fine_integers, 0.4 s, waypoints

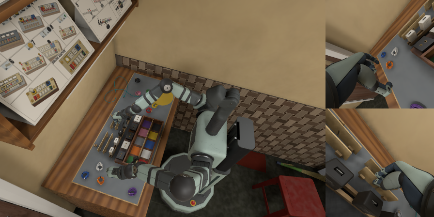R 638 -85 43, 1 1 -100, 100 -8 1, 0, tips 13 34 104, 20 43 106, 5 44 105, -8 34 51. L 501 291 159, 0 0 -100, -100 0 0, 42, tips 13 -2 99, 13 -77 100, 5 -37 62, -8 -34 55. Base. Camera 292 559 1224, 4 -59 -81, -97 -21 10
63781,-8481,4279,-23076,-21287,-239,0,1252,3428,10413,2042,4341,10586,504,4391,10487,-822,3382,5147,50120,29058,15943,22234,-22177,89,4183,1257,-241,9868,1252,-7709,9979,500,-3658,6198,-827,-3400,5519,0,0,0

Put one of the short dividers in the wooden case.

63792,-8483,5449,-23069,-21294,-235,0,1760,6669,8560,1495,2601,9750,399,2924,9612,-821,3433,4863,50106,29070,15953,22235,-22177,96,4132,1288,-254,9891,1256,-7708,9983,501,-3682,6141,-827,-3400,5528,2,-2,-3
